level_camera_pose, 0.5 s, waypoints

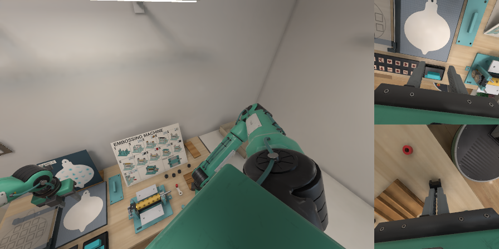R 69 813 310, 0 100 0, -6 0 -100, 4. L -498 620 208, -1 100 1, 89 0 45, 47. Base. Camera 844, 0 66 75, 100 0 0
R517703327500600500494500400004 L376655302499600501589500545047 B500500500

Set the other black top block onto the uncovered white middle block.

R514691327500600500480500402000
